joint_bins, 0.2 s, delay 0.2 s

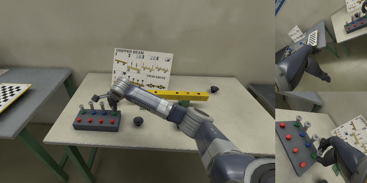R joints 17 66 -68 72 37 -72 38, 633 -46 106, 0 0 -100, 98 17 0, 19, tips 15 29 124, 24 63 125, 6 61 125, -9 40 60, -21 40 55. L joints 99 84 -39 103 94 -104 3, 327 454 350, 0 0 -100, -100 0 0, 96, tips 15 12 123, 21 -106 124, 4 -106 125, -13 -107 122, -28 -104 102. Torso joints 573. Base. Head -17 39. Camera 115 -23 625, 74 -23 -63, -29 -96 0

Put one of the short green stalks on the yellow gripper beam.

127 132 131 129 131 124 127 11 128 128 128 128 128 128 128 128 128 128 129 127 128 129 127 128 128 128 128 128 128 128 255 128 128 128 128 128 128 128 128 128 128 128 128 128 128 128 128 128 128 128 128 128
